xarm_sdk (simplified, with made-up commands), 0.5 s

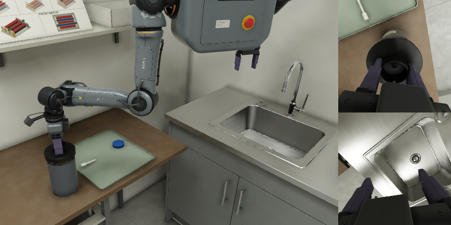R 314 -380 371, 0 0 -100, 0 -100 0, 94. L 107 578 209, 0 0 -100, -100 9 0, 50. Base. Camera -927 558 888, 81 -34 -47, -36 -93 4
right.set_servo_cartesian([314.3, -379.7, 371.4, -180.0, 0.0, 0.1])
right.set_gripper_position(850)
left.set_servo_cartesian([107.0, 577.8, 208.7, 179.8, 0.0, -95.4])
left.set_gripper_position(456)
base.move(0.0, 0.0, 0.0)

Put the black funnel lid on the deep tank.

right.set_servo_cartesian([314.3, -379.6, 371.3, -180.0, 0.0, 0.1])
left.set_servo_cartesian([106.4, 578.8, 185.9, 179.8, 0.0, -95.5])
left.set_gripper_position(352)
base.move(0.0, -0.1, 0.0)
